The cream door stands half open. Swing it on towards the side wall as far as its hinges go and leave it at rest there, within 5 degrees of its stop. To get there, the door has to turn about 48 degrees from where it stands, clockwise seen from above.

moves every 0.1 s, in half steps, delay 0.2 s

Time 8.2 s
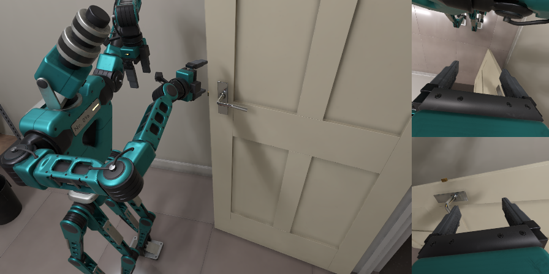C543 R491630468550521584511402518094e444630352 L436630465499600500524500597094e420587536

hold
hold
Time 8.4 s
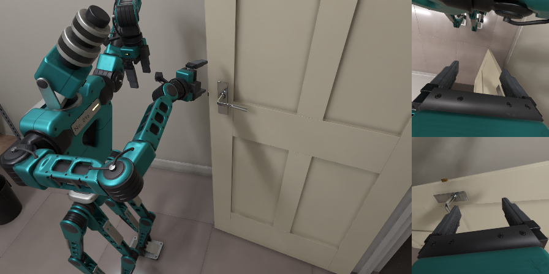C543 R491630468550521584511402518094e444630352 L436630465499600500524500597094e420587536

done
